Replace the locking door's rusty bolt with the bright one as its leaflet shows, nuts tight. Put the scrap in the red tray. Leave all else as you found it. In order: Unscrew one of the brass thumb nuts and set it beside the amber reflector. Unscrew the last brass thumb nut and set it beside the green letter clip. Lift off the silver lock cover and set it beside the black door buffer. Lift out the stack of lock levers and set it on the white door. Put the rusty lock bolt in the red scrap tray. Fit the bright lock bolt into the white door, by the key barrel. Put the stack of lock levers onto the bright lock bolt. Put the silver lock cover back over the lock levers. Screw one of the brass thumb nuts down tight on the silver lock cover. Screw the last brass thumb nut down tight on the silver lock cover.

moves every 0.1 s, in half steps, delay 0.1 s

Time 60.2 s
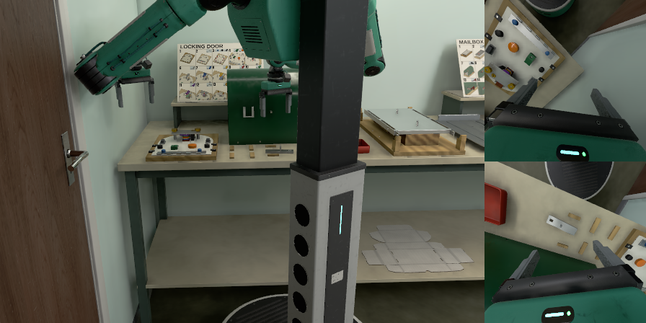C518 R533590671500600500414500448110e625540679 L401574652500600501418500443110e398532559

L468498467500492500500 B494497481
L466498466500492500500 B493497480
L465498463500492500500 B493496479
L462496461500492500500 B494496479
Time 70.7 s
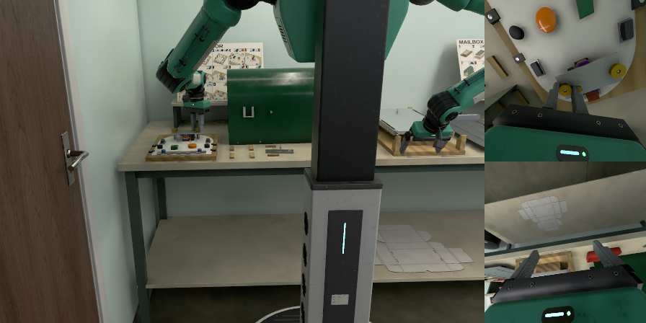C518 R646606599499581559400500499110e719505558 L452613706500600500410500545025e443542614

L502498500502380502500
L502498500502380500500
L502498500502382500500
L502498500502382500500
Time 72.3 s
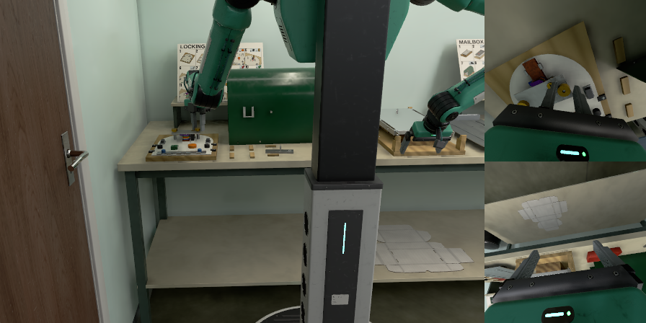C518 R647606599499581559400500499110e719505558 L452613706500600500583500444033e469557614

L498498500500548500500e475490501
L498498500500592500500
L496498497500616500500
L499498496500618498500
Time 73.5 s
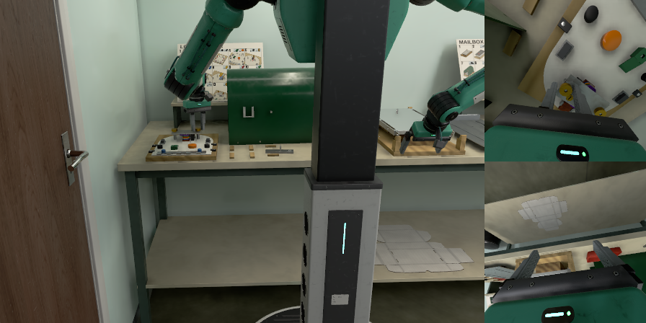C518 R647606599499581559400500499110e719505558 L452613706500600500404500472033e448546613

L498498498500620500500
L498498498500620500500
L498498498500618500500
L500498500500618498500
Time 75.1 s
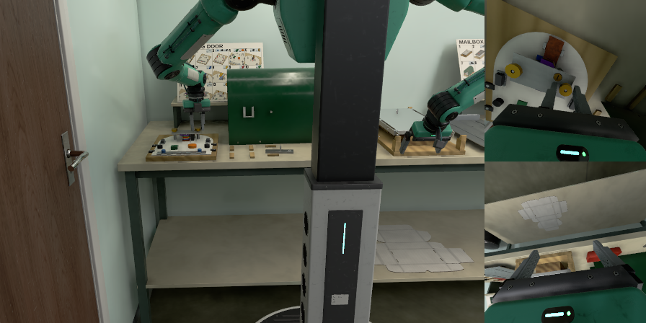C518 R647606599499581559400500499110e719505558 L452613706500600500599500514033e436531618

hold
hold
L500498498500498500481
L500498498500490500500
L498498498502452500500
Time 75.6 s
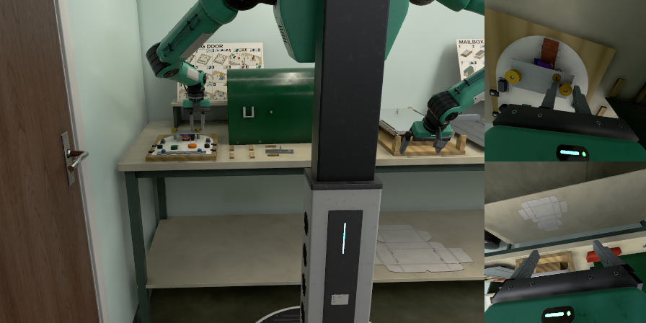C518 R647606599499581559400500499110e719505558 L452613706500600500599500511024e435530618

L498498498502410500500
L498498498500388500500
L500498498500382500500
L500498498500382500500
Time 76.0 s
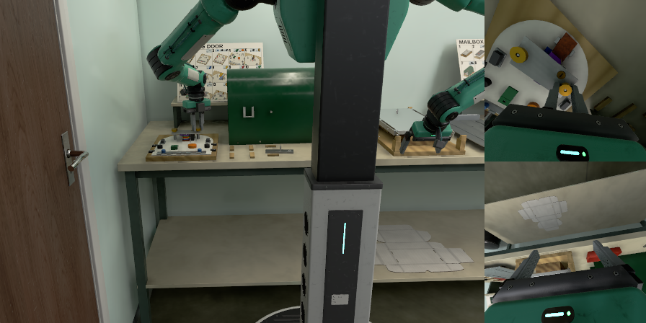C518 R647606599499581559400500499110e719505558 L452613706500600500574500568024e437533617

L500498498500382500500
L500498498500380500500
L500498498500382502500
L500498498500382502500
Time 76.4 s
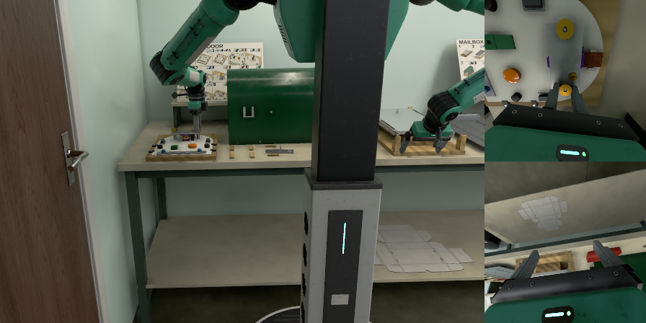C518 R647606599499581559400500499110e719505558 L452613706500600500507500600024e439536616

L500498498500380500500
L500498498500382500500
L500498498500382500500
L500498498502382500500
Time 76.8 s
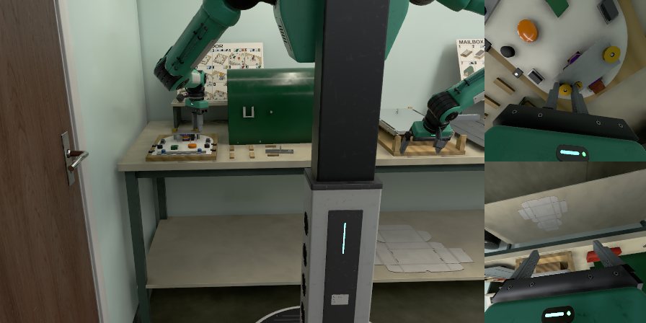C518 R647606599499581559400500499110e719505558 L452613706500600500422500563024e443542614

L502498498502382500500
L502498498500382500500
L502498498500380500500
L502498498502382500500e524518503
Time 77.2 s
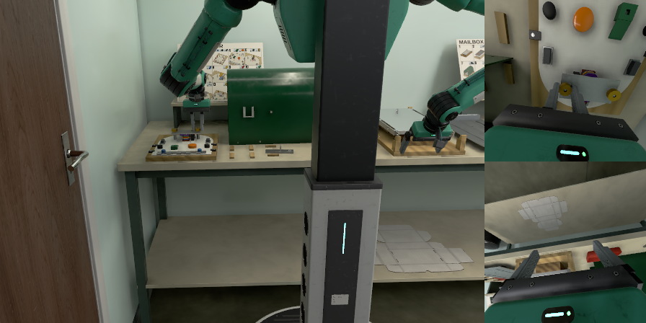C518 R646606599499581559400500499110e719505558 L452613706500600500402500482024e448546613

L502498498502382500500
L502498498500382500500
L502498498500382500500
L502498500500382500500
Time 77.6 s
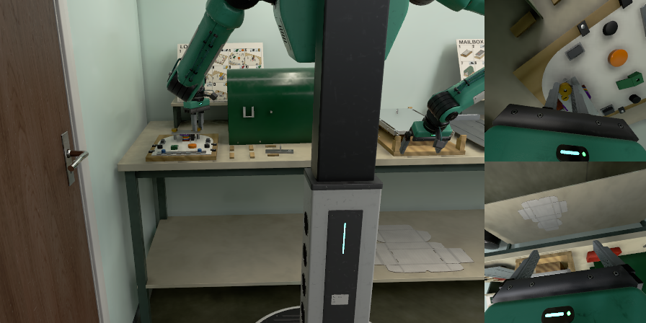C518 R646606599499581559400500499110e719505558 L452613706500600500449500414024e454550613

L502498500502380500500
L504498501502380500500
L504498501502382500500
L504498501502382500500e539514508
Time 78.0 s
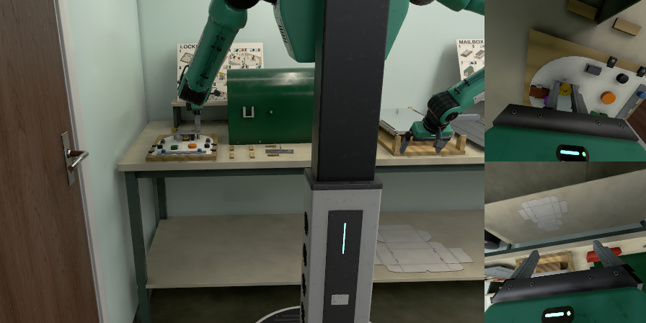C518 R646606599499581559400500499110e719505558 L451613706500600500533500406023e463554613

L504498501502390500510
L504498501502430500500
L502498498500472500500
hold
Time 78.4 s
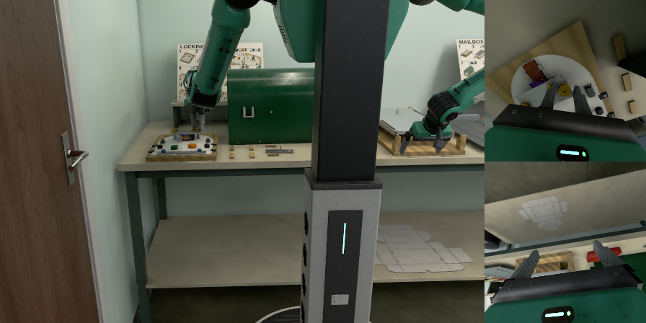C518 R647606599499581559400500499110e719505558 L452613706500600500582500443033e468556614

L498498498500508500500
L498498498502548500500
L498498498502592500500
L498500498500614500500
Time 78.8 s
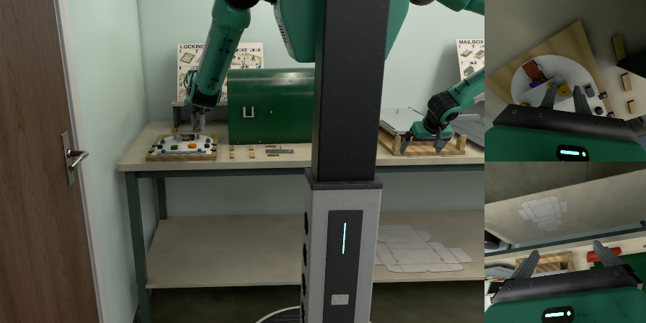C518 R647606599499581559400500499110e719505558 L452613706500600500568500427033e465555613

L498498498498618498500e455478501
L498498498498618498500
L496498497500620498500
L498498498500618498500
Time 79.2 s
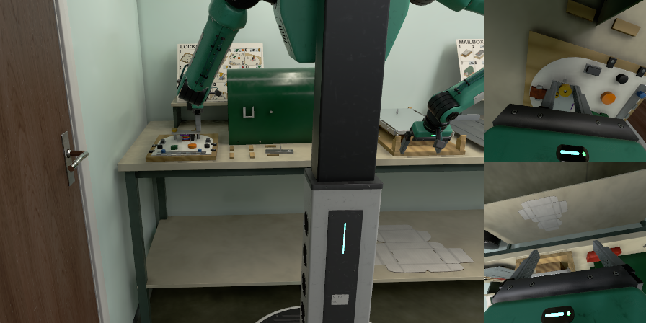C518 R647606599499581559400500499110e719505558 L452613706500600500489500401033e456551613

L498498498500618500500
L498498500500618500500
L498498498500620498500
L500498498500620498500
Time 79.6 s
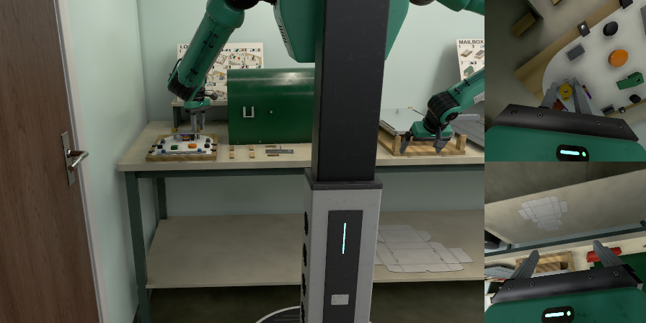C518 R647606599499581559400500499110e719505558 L452613706499600500424499435033e451548613

L498498498500618500500
L498498498500618500500
L498498498498618500500
L498498498498618500500e477472512
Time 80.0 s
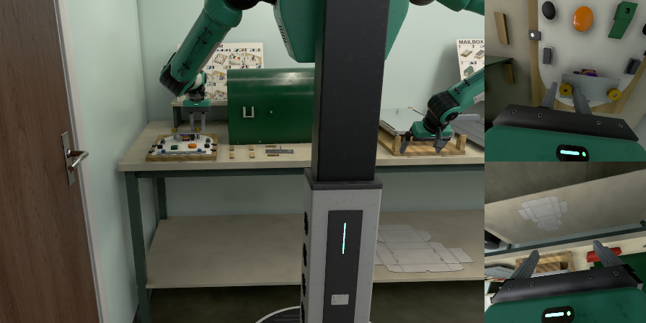C518 R647606599499581559400500499110e719505558 L452613706500600501401500515033e445544614

L500496500500618498500
L498498498500618498500
L500498498500618498500
L498498498500618500500
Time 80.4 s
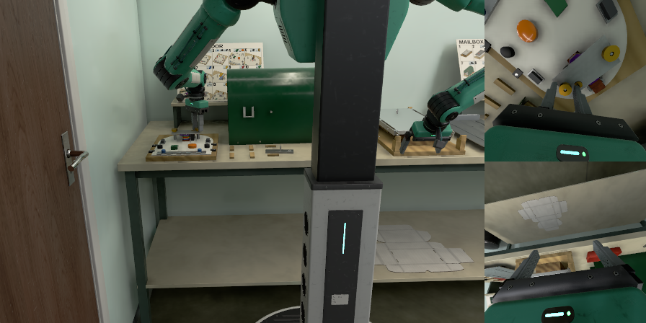C518 R647606599499581559400500499110e719505558 L452613706500600500447500585033e441539615

L498498498500618500500
L500496498500620500500
L498498498500620500500
L500498498500620498500
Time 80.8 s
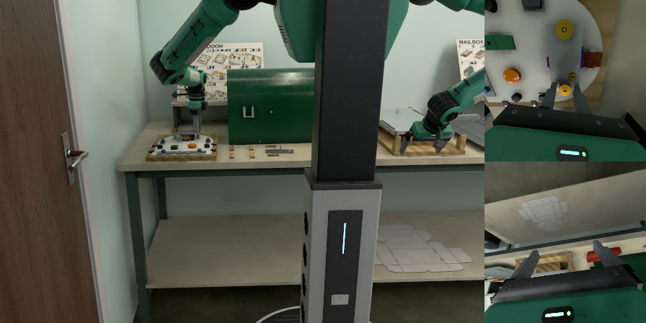C518 R647606599499581559400500499110e719505558 L452613706500600500540500592033e437534617

L500498498500618498500
L498498498500618500500
L498496500500610500500
L500498498500570500500
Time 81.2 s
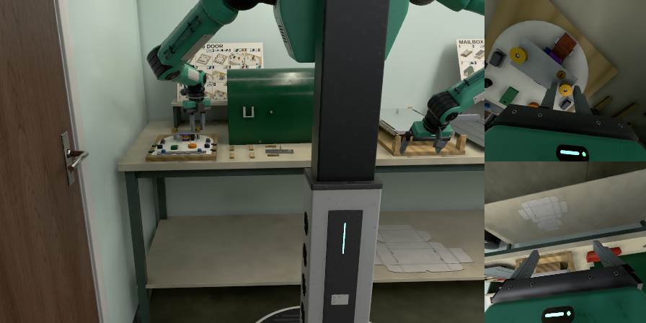C518 R647606599499581559400500499110e719505558 L452613706500600500592500540033e436532617

L500498498500528500500
L500498498
hold
L500498498500498500481
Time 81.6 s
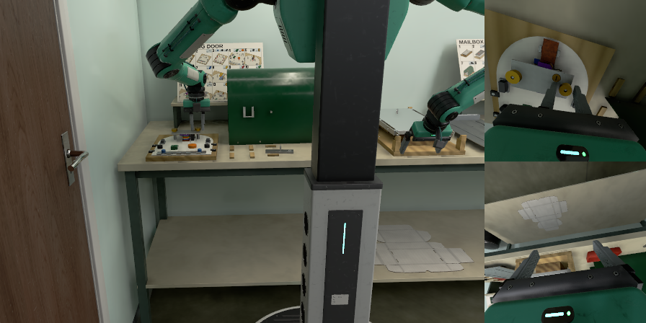C518 R647606599499581559400500499110e719505558 L452613706500600500600500509033e435530618

hold
L500498498500490500500
L498498498500452500500
L498498498500410500500
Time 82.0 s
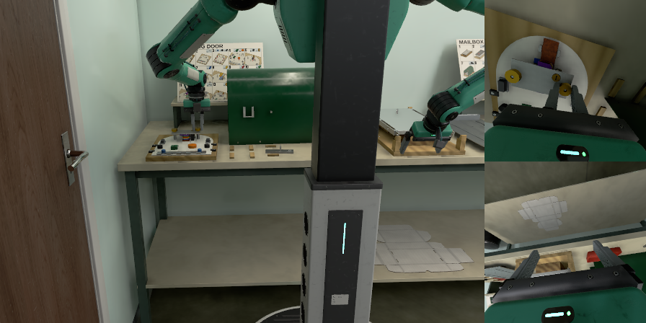C518 R647606599499581559400500499110e719505558 L452613706500600500599500512023e435531618

L498498498500388500500
L500498498502382500500
L500498498502380500500e509512498
L500498498502382500500
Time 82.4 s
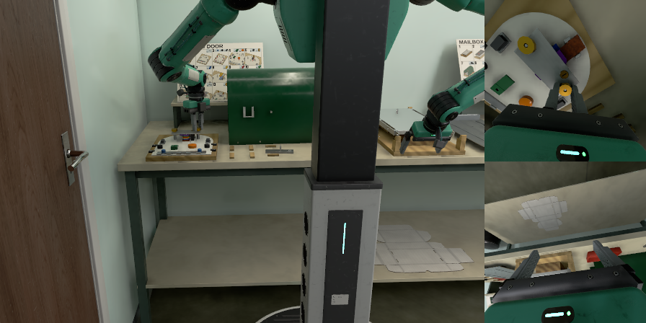C518 R647606599499581559400500499110e719505558 L452613706500600500566500575023e437534617

L500498498500382500500
L500498498500382500500
L500498498500380500500
L500498498500380500500
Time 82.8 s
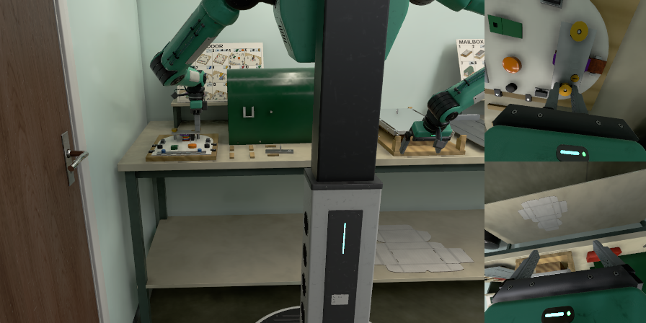C518 R647606599499581559400500499110e719505558 L452613706500600500476500597023e440538615

L500498498500380502500
L502498498500382502500
L502498500500382500500
L502498500502382500500
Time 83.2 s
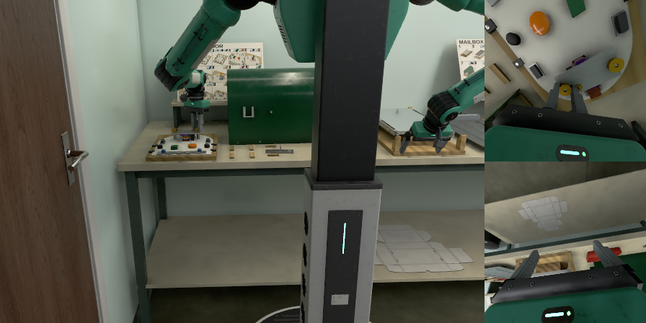C518 R646606599499581559400500499110e719505558 L452613706500600500416500554023e443541614

L502498500502382500500
L502498500502382500500
L502498500500382500500
L502498500500380500500
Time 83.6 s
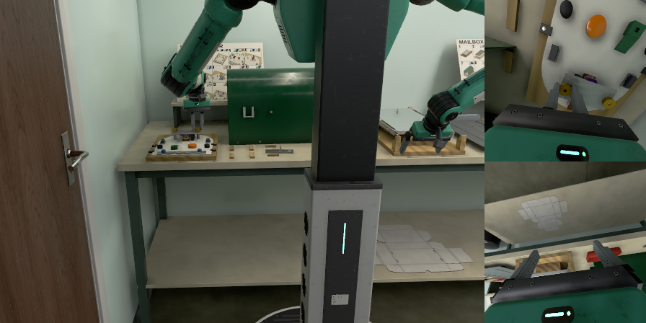C518 R646606599499581559400500499110e719505558 L452613706500600500404500472023e447546613

L502498500502380502500
L502498500500382502500
L502498500500382500500e532516504
L502498500502382500500
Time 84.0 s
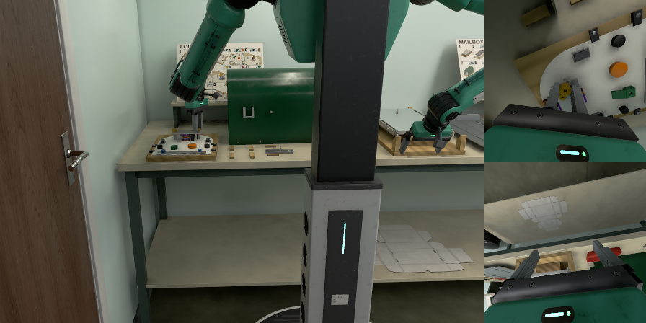C518 R647606599499581559400500499110e719505558 L452613706500600500469500405023e456551613

L502498500502382500500
L502498500500382500500
L504498501500382500500
L504498501502390500510
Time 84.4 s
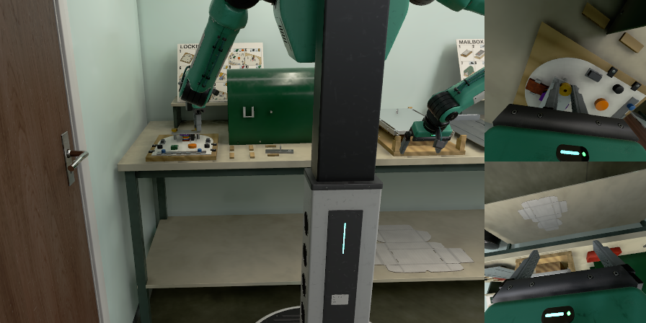C518 R647606599499581559400500499110e719505558 L451613706500600500552500415023e464555614

L504498499502430500500
L502498498500472500500
hold
L498498500500508500500
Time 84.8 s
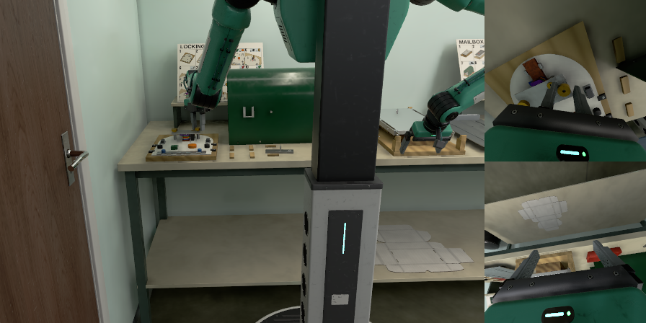C518 R647606599499581559400500499110e719505558 L452612706500600500583500444033e468556614

L498498498500548500500e476492499
L498498498500592500500
L498498498500614500500
L498500498500618498500
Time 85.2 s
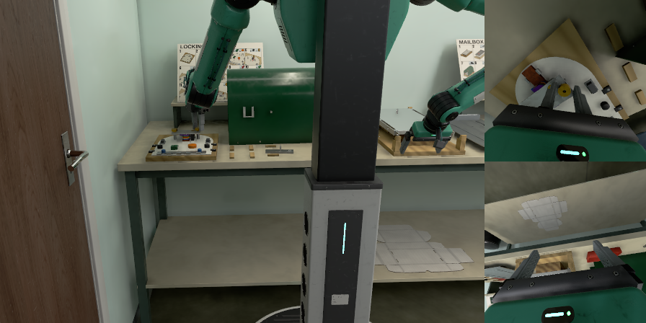C518 R647606599499581559400500499110e719505558 L452612706500600500560500420033e464555613

L498498498500618498500
L498498498500618500500
L498498498500620500500e461474503
L498498498500620498500
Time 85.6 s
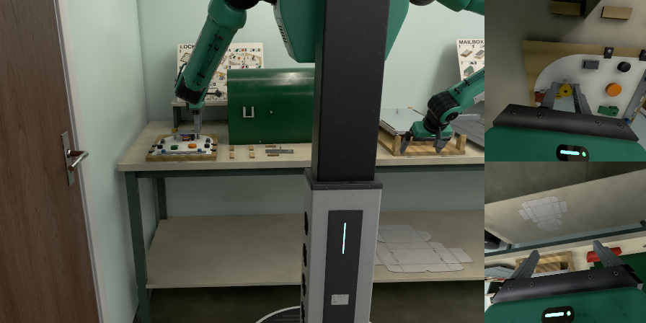C518 R647606599499581559400500499110e719505558 L452613706499600500468500405033e454550613

L496498497500618498500
L498498498498618498500
L498498498498618500500
L500498498500618500500
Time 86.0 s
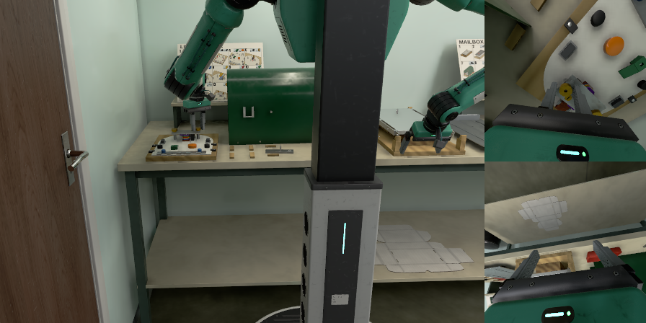C518 R647606599499581559400500499110e719505558 L452613706500600500412500453033e449547613

L500498498500618498500
L498498498500618498500
L496496497500620500500
L500498498500618500500
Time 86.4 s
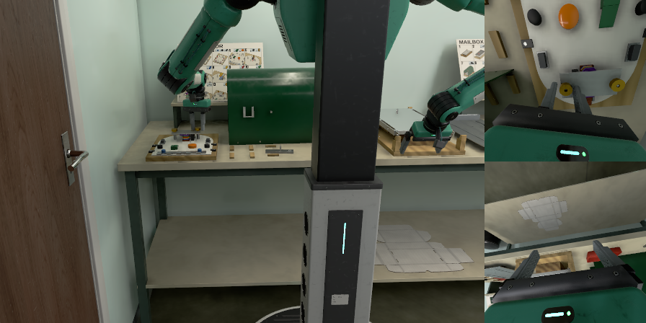C518 R647606599499581559400500499110e719505558 L452613706500600500411500545033e443541614

L498498498500618500500
L500498498500618498500
L498496500500620498500
L498498498500618500500
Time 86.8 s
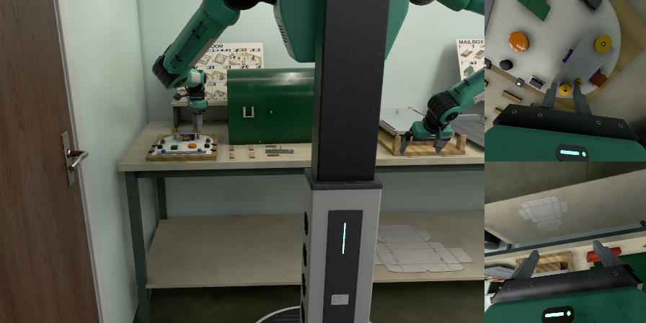C518 R647606599499581559400500499110e719505558 L452612706500600500476500597033e439537615

L500498498500618500500
L500498498500618500500
L498498498500620500500
L498498498500620500500
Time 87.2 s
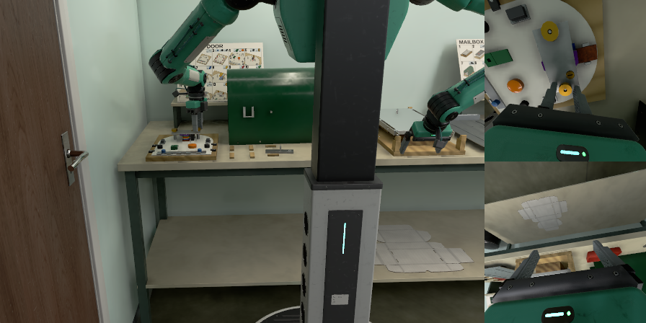C518 R647606599499581559400500499110e719505558 L452613706500600500549500587033e437534616

L500498498500618500500
L498498500500610500500
L500498498500570498500
L501498496500528498500
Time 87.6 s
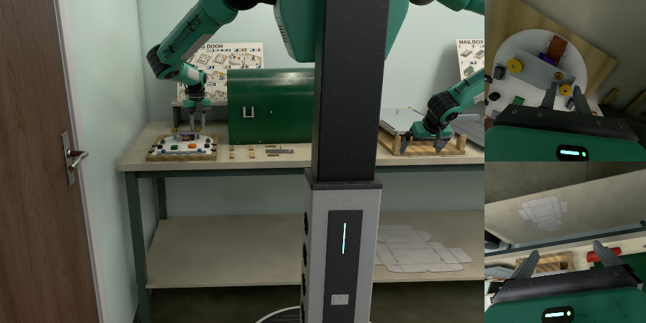C518 R647606599499581559400500499110e719505558 L452612706499600500598500522033e435531618

L500498498
hold
L500498498500498500481
hold
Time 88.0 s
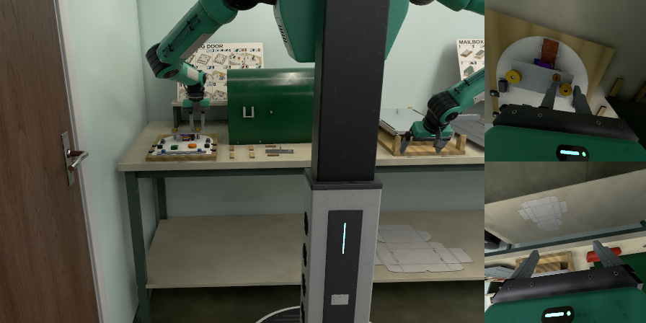C518 R647606599499581559400500499110e719505558 L452613706500600500600500509033e435530618

L498498498500490502500e501494506
L498498498500452500500
L498498498500410500500
L498498498500388502500
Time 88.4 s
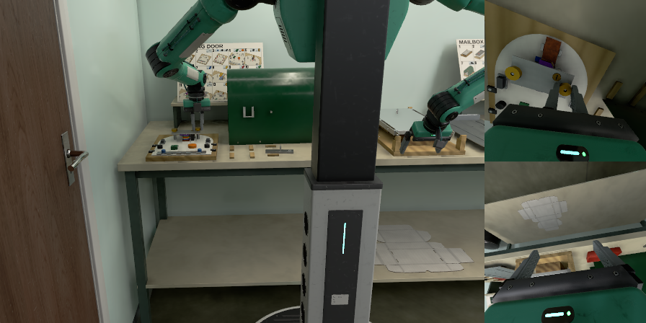C518 R647606599499581559400500499110e719505558 L452613706500600500597500523023e435530618

L500498498500382500500
L500498498500382500500
L500498498500380502500
L500498498500380500500
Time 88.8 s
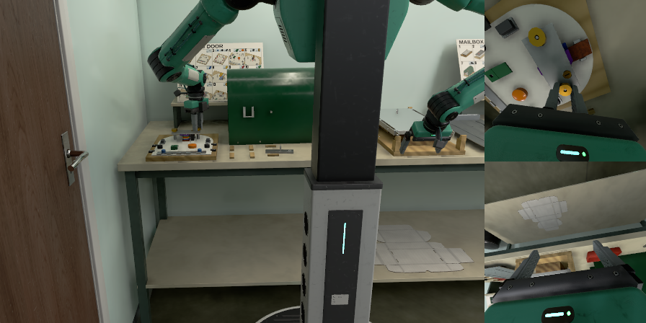C518 R646606599499581559400500499110e719505558 L452612706500600500539500592023e437535616

L500498498500382500500
L500498498500382500500
L500498498500382500500
L500498498500380500500
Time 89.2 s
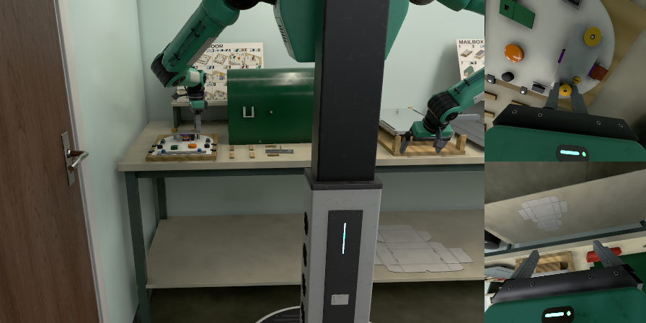C518 R647606599499581559400500499110e719505558 L452612706500600500465500594023e440538615

L502498498500382500500
L502498498500382500500
L502498500500382500500
L502498500500380500500
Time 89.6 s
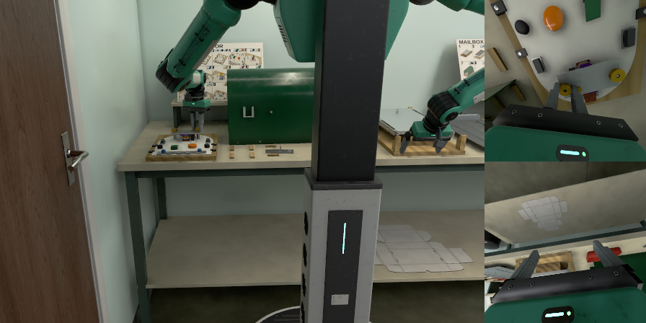C518 R646606599499581559400500499110e719505558 L452612706500600500406500535023e444542614

L502498500500380500500
L502498500500382502500e523516498
L502498500500382502500
L502498500500382500500
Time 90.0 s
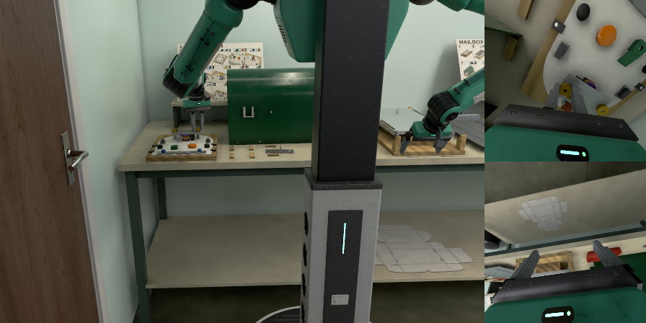C518 R647606599499581559400500499110e719505558 L452612706500600500412500452023e449546613

L502498500502380500500
L502498500502380500500
L502498500500382500500
L502498500500382500500
